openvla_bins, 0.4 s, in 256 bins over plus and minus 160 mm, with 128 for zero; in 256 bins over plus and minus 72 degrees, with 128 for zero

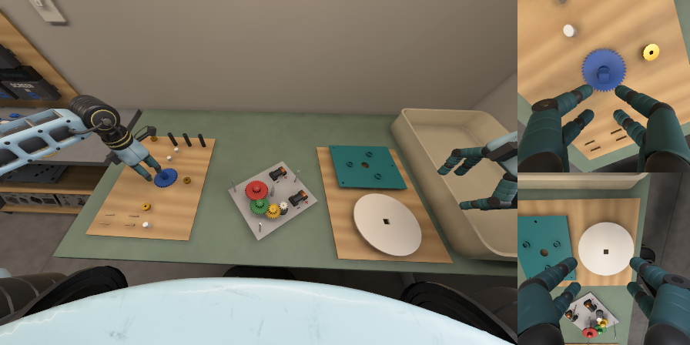R 424 29 354, 0 55 83, -4 83 -55, 64, tips 19 -40 131, 19 40 131, -19 40 131, -19 -40 131. L -356 -5 560, 0 55 84, 82 48 -31, 26, tips 18 21 131, 19 -21 131, -19 -21 131, -19 21 131. Base. Camera 1351, 0 -55 -84

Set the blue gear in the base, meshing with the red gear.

128 128 128 128 128 128 147 128 128 128 128 128 128 128 128 128 128 128 128 129 136 145 128 128 128 59 128 128 128 128 128 128 128 128 128 128 128 128 128 128 128
